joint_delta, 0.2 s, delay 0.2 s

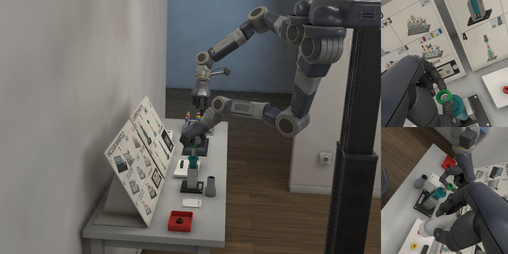R joints 57 92 -130 69 -27 58 71, 454 -319 276, 0 0 -100, 2 100 0, 16, tips 15 29 124, 24 60 126, 6 61 125, -11 43 56, -22 42 51. L joints -63 29 30 60 147 50 -126, 492 -150 173, 1 -24 -97, -100 -7 0, 12, tips 17 -24 106, 19 -58 108, 7 -44 67, -10 -42 60, -22 -41 54. Torso joints 805. Base. Camera 365 1765 831, 7 -96 -28, -100 -8 3

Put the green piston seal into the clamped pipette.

R499499500498500501500485t500514496i499493498m501494498r500500500l501500500 L506500499469489473517498t500499499i500503499m500500500r500500500l500500500 B500500500
